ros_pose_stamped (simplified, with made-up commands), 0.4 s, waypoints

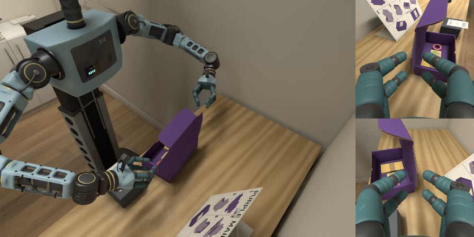R 484 -198 193, 31 84 -44, 94 -33 4, 24, tips 18 -20 131, 19 20 131, -19 20 131, -19 -20 131. L 496 195 208, 24 -87 -43, -97 -24 -5, 24, tips 19 20 131, 19 -20 131, -19 -20 131, -19 20 131. Base. Camera 794 -514 865, -37 61 -70, 86 52 0
right_pose: {position: {x: 0.4845, y: -0.1980, z: 0.1929}, orientation: {x: -0.684, y: -0.502, z: -0.442, w: 0.292}}
right_gripper: {position: 0.0244}
right_thumb: {thumb_x: 0.0184, thumb_y: -0.0204, thumb_z: 0.1310}
right_index: {index_x: 0.0186, index_y: 0.0203, index_z: 0.1311}
right_middle: {middle_x: -0.0186, middle_y: 0.0203, middle_z: 0.1312}
right_ring: {ring_x: -0.0186, ring_y: -0.0201, ring_z: 0.1315}
left_pose: {position: {x: 0.4958, y: 0.1954, z: 0.2084}, orientation: {x: 0.660, y: -0.530, z: 0.432, w: 0.312}}
left_gripper: {position: 0.0238}
left_thumb: {thumb_x: 0.0186, thumb_y: 0.0199, thumb_z: 0.1308}
left_index: {index_x: 0.0186, index_y: -0.0200, index_z: 0.1314}
left_middle: {middle_x: -0.0186, middle_y: -0.0204, middle_z: 0.1312}
left_ring: {ring_x: -0.0186, ring_y: 0.0199, ring_z: 0.1310}
base: {forward: 0.0000, left: 0.0000, turn_left: 0.000}

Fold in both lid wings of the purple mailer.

right_pose: {position: {x: 0.4844, y: -0.1983, z: 0.1930}, orientation: {x: -0.683, y: -0.502, z: -0.442, w: 0.292}}
right_gripper: {position: 0.0245}
right_thumb: {thumb_x: 0.0184, thumb_y: -0.0206, thumb_z: 0.1310}
right_index: {index_x: 0.0186, index_y: 0.0206, index_z: 0.1312}
right_middle: {middle_x: -0.0186, middle_y: 0.0204, middle_z: 0.1312}
right_ring: {ring_x: -0.0186, ring_y: -0.0204, ring_z: 0.1315}
left_pose: {position: {x: 0.4987, y: 0.1891, z: 0.1940}, orientation: {x: 0.662, y: -0.528, z: 0.431, w: 0.309}}
left_gripper: {position: 0.0239}
left_thumb: {thumb_x: 0.0186, thumb_y: 0.0201, thumb_z: 0.1308}
left_index: {index_x: 0.0186, index_y: -0.0204, index_z: 0.1311}
left_middle: {middle_x: -0.0186, middle_y: -0.0201, middle_z: 0.1311}
left_ring: {ring_x: -0.0186, ring_y: 0.0191, ring_z: 0.1312}
